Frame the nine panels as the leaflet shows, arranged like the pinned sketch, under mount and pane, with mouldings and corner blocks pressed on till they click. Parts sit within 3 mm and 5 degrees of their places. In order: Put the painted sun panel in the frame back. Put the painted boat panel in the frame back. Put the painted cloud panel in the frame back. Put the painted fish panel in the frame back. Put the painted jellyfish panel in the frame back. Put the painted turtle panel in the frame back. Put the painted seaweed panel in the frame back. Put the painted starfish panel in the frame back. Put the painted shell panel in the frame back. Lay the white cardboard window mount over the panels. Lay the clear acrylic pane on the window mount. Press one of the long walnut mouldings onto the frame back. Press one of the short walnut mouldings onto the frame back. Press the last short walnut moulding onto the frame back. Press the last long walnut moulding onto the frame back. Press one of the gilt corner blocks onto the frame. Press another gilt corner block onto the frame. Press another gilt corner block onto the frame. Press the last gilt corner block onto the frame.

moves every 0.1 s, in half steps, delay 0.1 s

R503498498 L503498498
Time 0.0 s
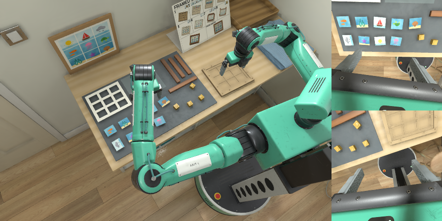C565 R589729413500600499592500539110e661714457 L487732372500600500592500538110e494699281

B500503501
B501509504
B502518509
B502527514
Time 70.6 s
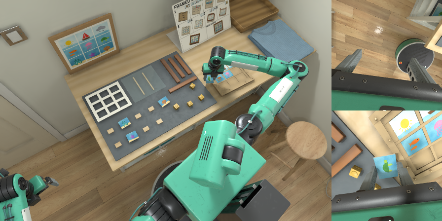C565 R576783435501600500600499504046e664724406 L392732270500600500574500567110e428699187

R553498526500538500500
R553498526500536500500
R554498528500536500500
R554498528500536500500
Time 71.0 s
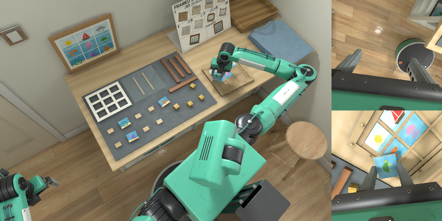C565 R588783441501600499597499475046e670722399 L392732270500600500574500567110e428699187

R554498528500536500500
R554498528502538499500
R554498528502538499500e518500480
R554498528500536500500e513504483
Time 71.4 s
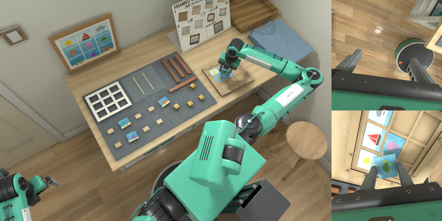C565 R600783448501600499586499449046e675721394 L392732270500600500574500567110e428699187

R552500527500536500500
R553504526500536500500
R553508526500536500500
R552518527502536499500
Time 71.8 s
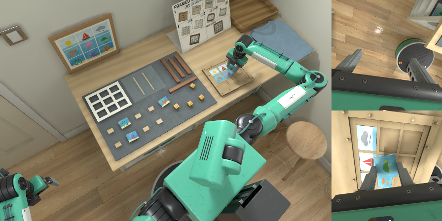C565 R612783454500600499568499427046e677721390 L392732270500600500574500567110e428699187

R545530524502532499500
R530534515500520500500
R513530506501508502500
R504516500
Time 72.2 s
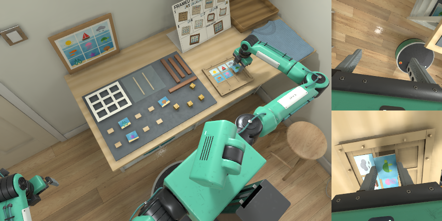C565 R621789459500600499549499413046e678720388 L392732270500600500574500567110e428699187

R501504497
hold
hold
hold
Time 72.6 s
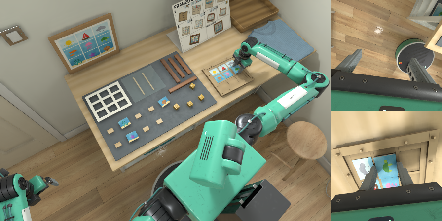C565 R622792459500600499549499413046e678720388 L392732270500600500574500567110e428699187

hold
hold
R498498497
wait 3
R501502497496502500500
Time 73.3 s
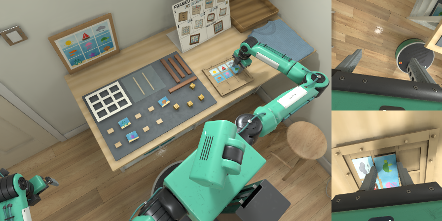C565 R621792459500600499549499413046e678720388 L392732270500600500574500567110e428699187

R501506495493502500500
R501508495495500499500
R501506497
R501502502
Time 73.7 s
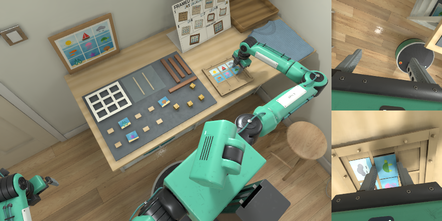C565 R621794459500600495548496412046e678720389 L392732270500600500574500567110e428699187

R502500503
R501500502504500500500
R500500500507500500500
R501500497
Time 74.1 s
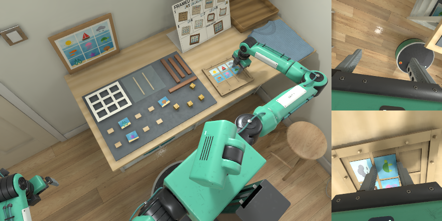C565 R621794459501600497548497412046e677720390 L392732270500600500574500567110e428699187

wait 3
R502500499
hold
R503500498502500499504
hold
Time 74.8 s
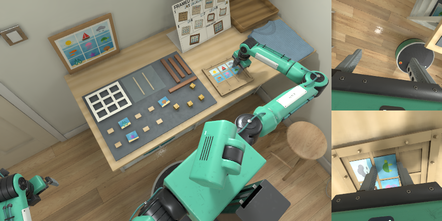C565 R621794459500600499548499412046e678720389 L392732270500600500574500567110e428699187

hold
hold
R500484500
R495466496
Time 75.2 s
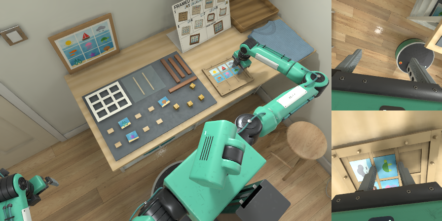C565 R622794459501600499548499412050e678720388 L392732270500600500574500567110e428699187

R474450483500492500503
R448446468500484500504
R426462456500478500500e490512518
R413484449500474500500
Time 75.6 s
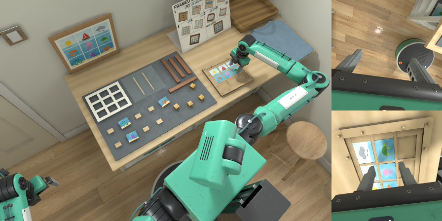C565 R613784454501600499555499417054e678720389 L392732270500600500574500567110e428699187

R408494448500474500500
R407500446498474501505
R406500445498472501500
R406498445500472500500
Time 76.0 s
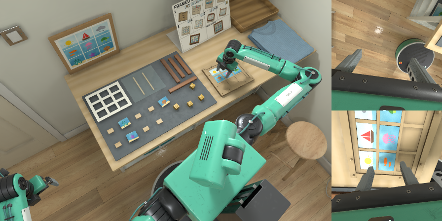C565 R592783443501600499571499430059e673722396 L392732270500600500574500567110e428699187

R407498446500474500500
R407498446500474500504
R407500446498472501500
R407500446499472503503
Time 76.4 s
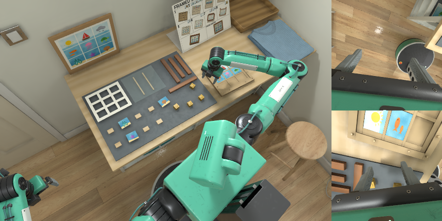C565 R571783431502600500584499446063e662725408 L392732270500600500574500567110e428699187

R407498446501474502500e420512557
R409498445500474500500e410510556
R407498446500472500500e404512553
R407498446498472501500e401510548
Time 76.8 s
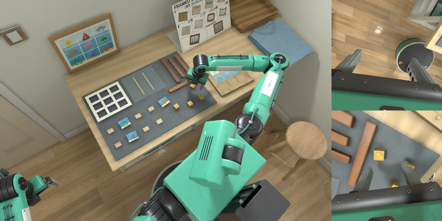C565 R550783420501600500594499465066e645728420 L392732270500600500574500567110e428699187

R407498446499474503500
R407498446501474502503
R409498445500472500500
R410500447498472501500
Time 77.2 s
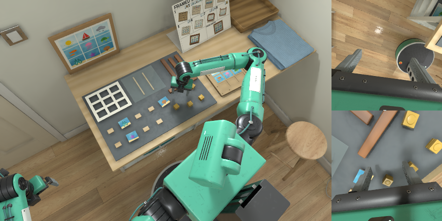C565 R528783408501600500599499486069e621730430 L392732270500600500574500567110e428699187

R408500448499474503500e383506512
R407498446501474502500e386500508
R409498445500472500500e380502498
R410498447498472501500e387504491
